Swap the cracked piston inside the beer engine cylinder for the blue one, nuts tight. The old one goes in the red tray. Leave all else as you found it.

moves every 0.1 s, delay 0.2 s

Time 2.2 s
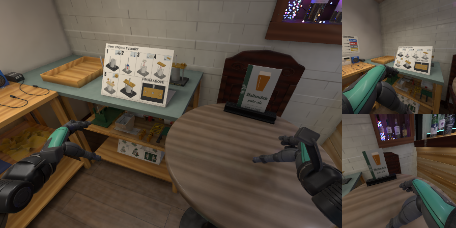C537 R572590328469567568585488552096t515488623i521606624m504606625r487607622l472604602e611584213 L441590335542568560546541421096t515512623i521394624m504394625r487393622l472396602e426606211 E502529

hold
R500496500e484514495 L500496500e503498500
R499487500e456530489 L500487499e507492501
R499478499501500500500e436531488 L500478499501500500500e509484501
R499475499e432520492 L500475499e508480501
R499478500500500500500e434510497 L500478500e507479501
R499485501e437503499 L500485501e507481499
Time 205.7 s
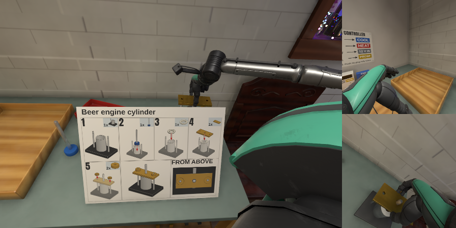C541 R531594387500600502499498600052t515513625i524580625m506580625r490541557l478541551e599533311 L380590271491568573587541473096t515512623i521394624m504394625r487393622l472396602e456608174 E459537

R495490538499485500500
R495506545499482500500
R494512546500481500500
R495519545501482500500
R495526542501483501500
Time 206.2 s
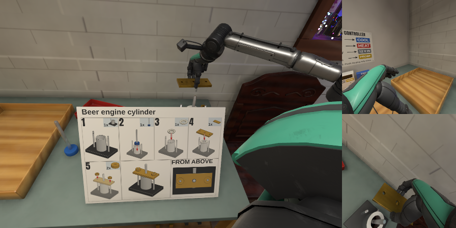C541 R529583401500600501480499598052t515513624i524580625m506580625r490543556l478542551e594536316 L380590271491568573587541473096t515512623i521394624m504394625r487393622l472396602e456608174 E459537

R496535535501485501500e473514518
R497542527502489500500
R498547518502493500500
R499550508501496500500
R500548503501498500500
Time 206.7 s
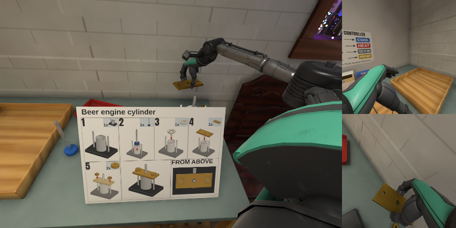C541 R527598421499600501453499588052t515513624i524580626m506580625r490543556l478542551e580544326 L380590271491568573587541473096t515512623i521394624m504394625r487393622l472396602e456608174 E459537

R500545502
R500541501t501530494
R500536500501500500500
R500529499
R500521499
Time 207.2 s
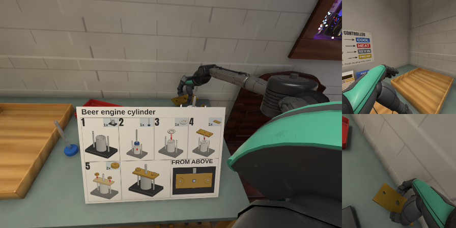C541 R526626424499600501450499586052t515513625i524580626m506580625r490543556l478542551e571555329 L380590271491568573587541473096t515512623i521394624m504394625r487393622l472396602e456608174 E459537

R500510499
hold
hold
R500497499
hold
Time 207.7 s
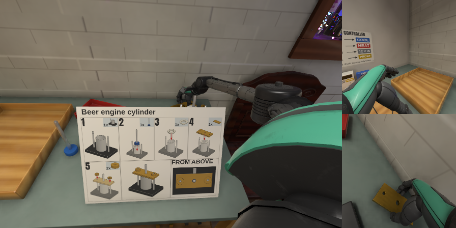C541 R526634424499600502450498586052t515513625i524580626m506580625r490543556l478542551e568558329 L380590271491568573587541473096t515512623i521394624m504394625r487393622l472396602e456608173 E459537

hold
hold
R500496499
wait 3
R500498500
R500501499
R500502499
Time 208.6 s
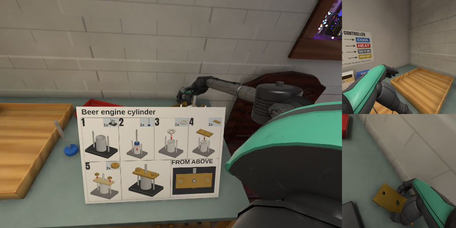C541 R527634424499600502450498586052t515513625i524580626m506580625r490543556l478542551e568558329 L380590271491568573587541473096t515512623i521394624m504394625r487393622l472396602e456608174 E459537

R500503499
R500497499
hold
hold
hold
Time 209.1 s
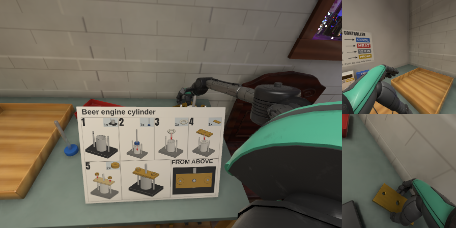C541 R526635424499600502450498586052t514513625i524580626m506580625r490543556l478542551e568559329 L380590271491568573587541473096t515512623i521394624m504394625r487393622l472396602e456608174 E459537

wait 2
R500499500t501526495i499488498m500487497
Rt500511499i500495500m500495499
Rt500499500i500501500m500501500
Rt500499500i500501500m500501500
Rt500498500i500502500m500502500
Rt500499500i500502500m500502500
Rt500496500i500504500m500504500
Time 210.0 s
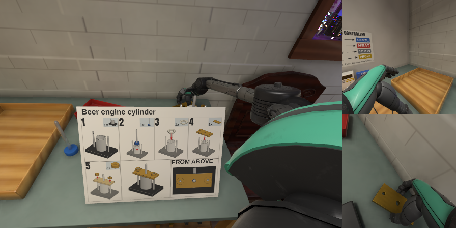C541 R526635424499600502450498587057t514510625i524582626m506582625r490543556l478542551e568559329 L380590271491568573587541473096t515512623i521394624m504394625r487393622l472396602e456608174 E459537

Rt500491500i500509500m500509500r500499502l500500503
Rr500498506l500499504
Rt501495500r500498505l501497504
Rr500497504l501498505
Rr500498503l500500503
Rr500499503l500500503
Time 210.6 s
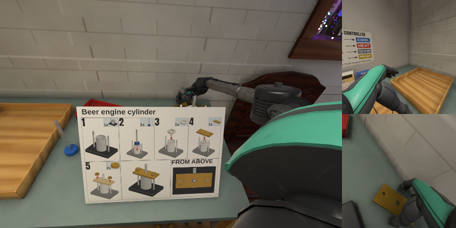C541 R527635424499600502450498586075t515502625i524591626m506591625r490541561l478540555e568559329 L380590271491568573587541473096t515512623i521394624m504394625r487393622l472396602e456608174 E459537

hold
Rt500501500
R500499500r500501501l501500501
R500491500r500501501
R500480500r500501501
R500466499r500500501
